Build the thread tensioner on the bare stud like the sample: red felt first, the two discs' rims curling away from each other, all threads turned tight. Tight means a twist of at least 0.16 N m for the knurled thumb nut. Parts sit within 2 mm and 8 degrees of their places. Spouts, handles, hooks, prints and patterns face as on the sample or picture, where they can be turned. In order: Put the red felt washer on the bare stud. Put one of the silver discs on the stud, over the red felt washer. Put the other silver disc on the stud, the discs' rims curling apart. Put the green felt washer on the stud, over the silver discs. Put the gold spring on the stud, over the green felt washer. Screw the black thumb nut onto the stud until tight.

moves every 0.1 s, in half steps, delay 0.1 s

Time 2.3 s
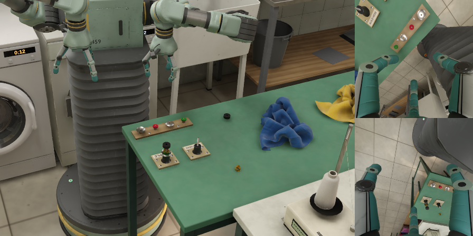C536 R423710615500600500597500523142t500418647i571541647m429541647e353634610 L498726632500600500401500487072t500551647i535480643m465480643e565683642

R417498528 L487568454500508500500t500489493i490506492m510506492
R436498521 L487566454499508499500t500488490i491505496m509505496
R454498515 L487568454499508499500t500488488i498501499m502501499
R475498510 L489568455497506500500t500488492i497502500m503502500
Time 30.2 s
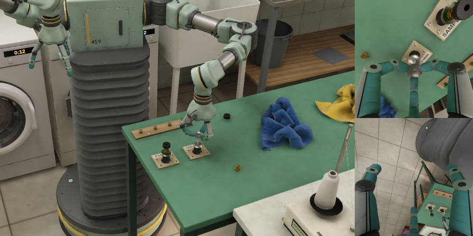C536 R407710621500600500597500523142t500418647i571541647m429541647e338639617 L532756584500600500400500501026t500523631i518490631m483491631e568689645

L496506499
L499508501
L499510501
L500510503
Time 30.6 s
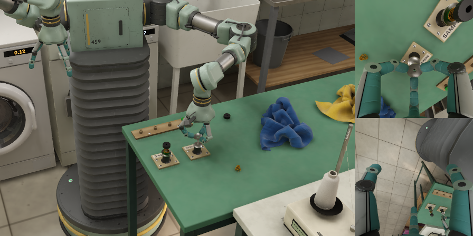C536 R407710621500600500597500523142t500418647i571541647m429541647e338639617 L531757584500600500400500501026t500523631i518490631m483491631e567690644

L499510501
L499510501
L499510501
L499510501
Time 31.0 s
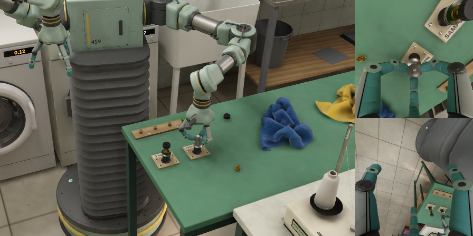C536 R407710621500600500597500523142t500418647i571541647m429541647e338639617 L531760584500600500400500501026t500523631i518490631m483491631e567691644

L499508501
L499510501
L499508501
L499510501
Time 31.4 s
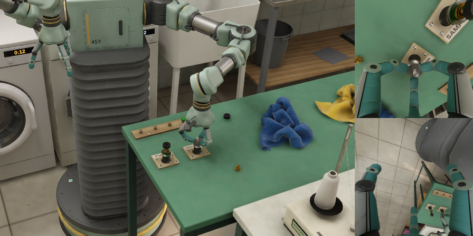C536 R407710621500600500597500523142t500418647i571541647m429541647e338639617 L531762584500600500400500500026t500523631i518490631m483491631e567693644

L499508501
L499510501
L499510501
L499508501
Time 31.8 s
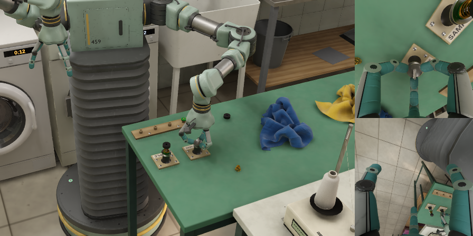C536 R407710621500600500597500523142t500418647i571541647m429541647e338639617 L531764584500600500400500501026t500523631i518490631m483491631e567694644

hold
L499498501
hold
hold
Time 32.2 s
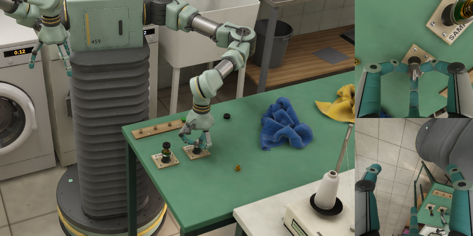C536 R407710621500600500597500523142t500418647i571541647m429541647e338639617 L531764584500600500400500501026t500523631i518489631m483491631e567694644

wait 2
Lt500499500m503501499
Li499501500m501501500
Lt500501500i501500500m499500500
Lt500502500i502499500m498499500
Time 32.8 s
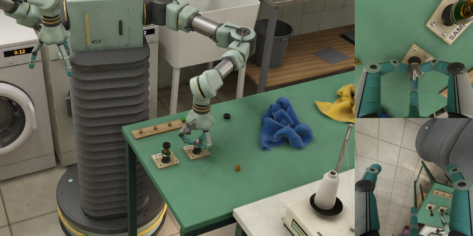C536 R407710621500600500597500523142t500418647i571541647m429541647e338639617 L531764584500600500400500501027t500523631i518489631m482490632e567694644

Lt500504500i503498500m498498500
Lm498498500
hold
Li502499500m497498500
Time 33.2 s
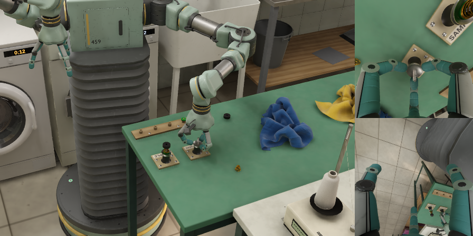C536 R407710620500600500597500523142t500418647i571541647m429541647e338639617 L531765584500600500400500501034t500527631i521488631m480489632e567694644

L500494503t500502501i503498500m496498500
L500482503t500503502i504498501m495497501
L499466504t500497501i499501501m502501501
L495442517t500496500i498502500m503501500
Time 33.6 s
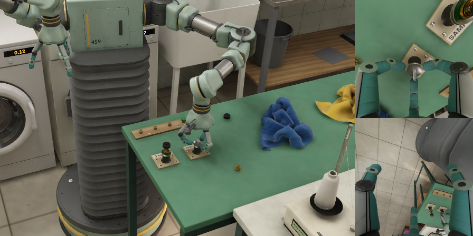C536 R407710621500600500597500523142t500418647i571541647m429541647e338639617 L531764584500600500400500501040t500529632i524486632m476487632e567694644

L489430536t500496500i499501500m502501500
L481446569t500499500i499501500m502501499
L472478598t500497499i496502498m504502498
L467502618t500501500i499500500m501501500
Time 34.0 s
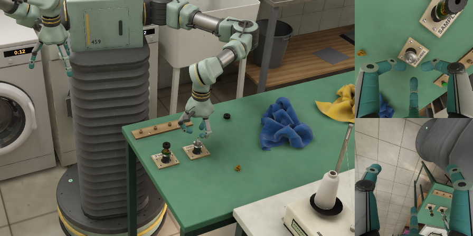C536 R407710620500600500597500523142t500418647i571541647m429541647e338639617 L529753592500600500400500501034t500525632i522488632m479488632e571688650

L465510624t500499499i497502499m503502499
L465512624t500501501i501500501m499499501
L466514620t500500501
L471524602i501499501
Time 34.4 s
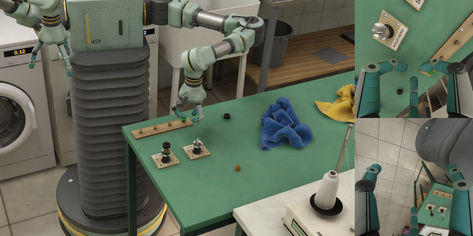C536 R407710621500600500597500523142t500418647i571541647m429541647e338639617 L523755614500600499400500501030t500524632i520489632m481489632e577690661

L478534579
L486538546
L494530522
L498516506
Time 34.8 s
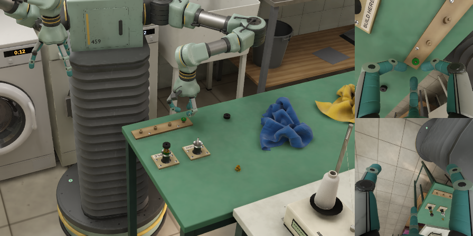C536 R407710621500600500597500523142t500418647i571541647m429541647e338639617 L520761627500600500400500500032t500524633i521488632m480488632e578694665

L499506501
hold
hold
hold
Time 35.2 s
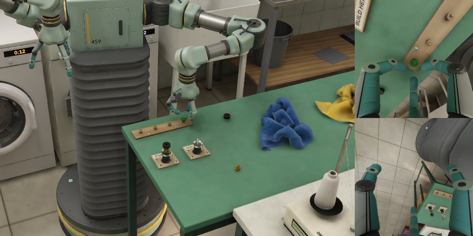C536 R407710621500600500597500523142t500418647i571541647m429541647e338639617 L520763627500600500400500501032t500524633i521488632m480488632e578695665

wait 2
L499502501
L499512501
L499522501
L499530501
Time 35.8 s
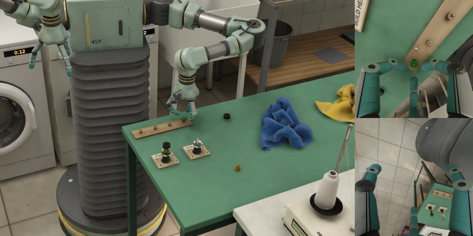C536 R407710621500600500597500523142t500418647i571541647m429541647e338639617 L520765627500600500400500501032t500524633i521488632m480488632e578696664

L499528501
L500522503
L500512503t500492499i494504500m506504500
Lt500498500i499501500m501501500
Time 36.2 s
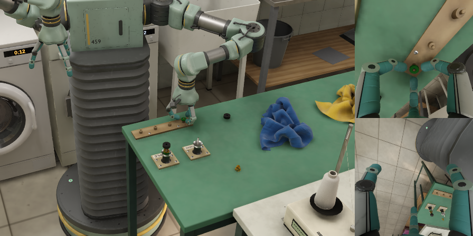C536 R407710621500600500597500523142t500418647i571541647m429541647e338639617 L520770627500600500400500501032t500524633i521488632m480488632e578698664

Lt500497498i496502498m504502498
Lt500497500i496502500m504502500
hold
Lt500497501i497502501m503502501
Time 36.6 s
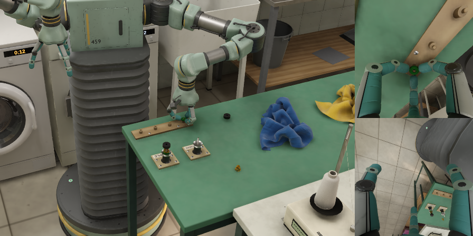C536 R407710621500600500597500523142t500418647i571541647m429541647e338639617 L520770627500600500400500501019t500518632i515491632m485491632e578699664

Lt500501500i500500501
L499498501t500499499i498501498m502501498
Lt500498498i496503497m503502497
hold
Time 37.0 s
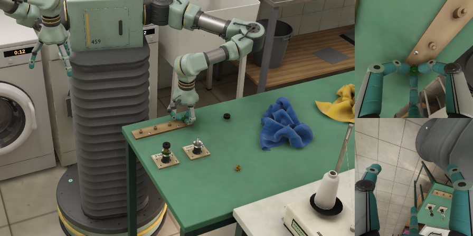C536 R407710621500600500597500523142t500418647i571541647m429541647e338639617 L520770627500600500400500501017t500518632i514491632m487492632e578699664

Lt500497499i495503498m503502499
Li497502498m502501499
hold
Lm502501499
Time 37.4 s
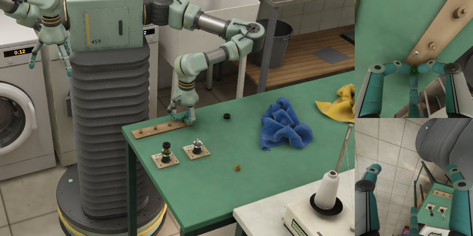C536 R407710621500600500597500523142t500418647i571541647m429541647e338639617 L520770627500600500400500501015t500517632i513492632m488493631e578699664

hold
hold
L499496501
L499492501
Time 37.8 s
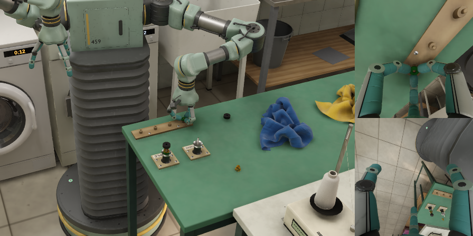C536 R407710621500600500597500523142t500418647i571541647m429541647e338639617 L520770627500600500400500501015t500517632i513492631m488493631e578699664

L499484501
L499470501
L502458491
L508450473
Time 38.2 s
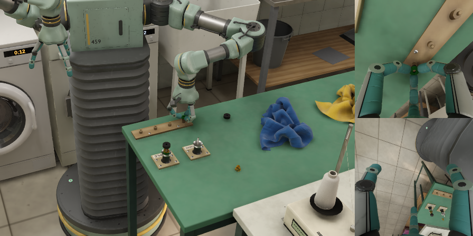C536 R407710621500600500597500523142t500418647i571541647m429541647e338639617 L520766627500600500400500501015t500517632i513492631m488493631e578696664

L515450444
L522458418
L528468399
L530472391
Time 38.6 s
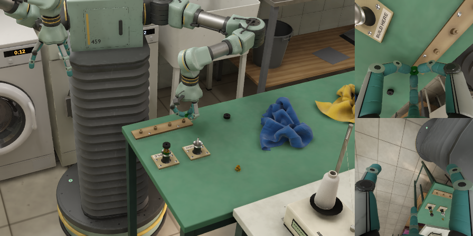C536 R407710621500600500597500523142t500418647i571541647m429541647e338639617 L523759616500600500400500501015t500517632i513492631m488493631e577693661

L530472391
L529472392
L528476399
L523488414
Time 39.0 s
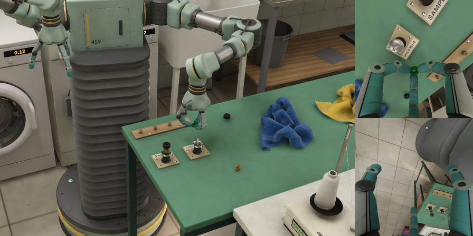C536 R407710620500600500597500523142t500418647i571541647m429541647e338639617 L528754595500600500400500501015t500517632i513492631m488493631e572689652

L518500438
L511510467
L506512487
hold
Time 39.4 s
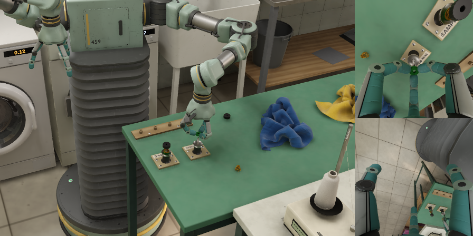C536 R407710620500600500597500523142t500418647i571541647m429541647e338639617 L531755584500600500400500500015t500517632i513492631m488493631e568688645

hold
hold
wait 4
L499500504
L499502504
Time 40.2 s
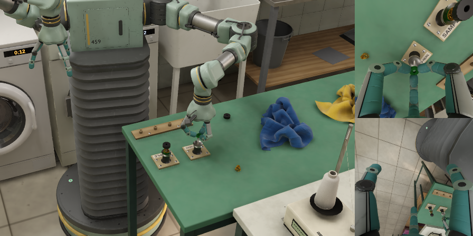C536 R407710621500600500597500523142t500418647i571541647m429541647e338639617 L532756584500600500400500501015t500517632i513492631m488493631e568689645

L499506504
L497508503
L497508503
L499508501
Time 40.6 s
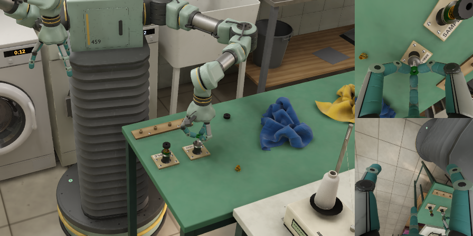C536 R407710621500600500597500523142t500418647i571541647m429541647e338639617 L531757585500600500400500501015t500517632i513492631m488493631e568690645

L499510501
L499512501
L500512503
L500510503
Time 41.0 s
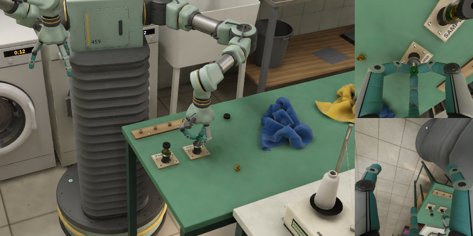C536 R407710621500600500597500523142t500418647i571541647m429541647e338639617 L531759584500600500400500501015t500517632i513492631m488493631e568691645

L500510503
L500510503
L500510503
L500510503
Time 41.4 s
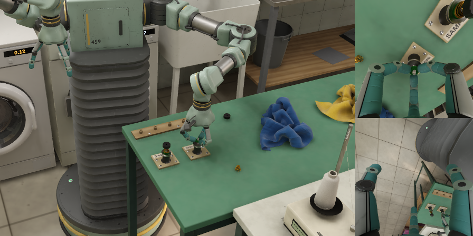C536 R407710621500600500597500523142t500418647i571541647m429541647e338639617 L531762584500600500400500501015t500517632i513492631m488493631e568692644

L499510501
L499510501
L500510503
L500496503
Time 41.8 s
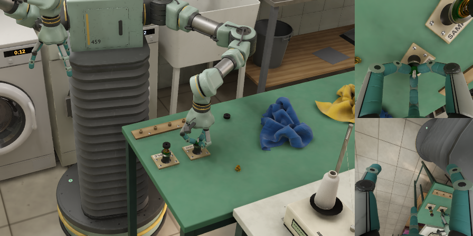C536 R407710621500600500597500523142t500418647i571541647m429541647e338639617 L531763584500600500400500501015t500517632i513492631m488493631e567693644

L500496503
hold
hold
hold
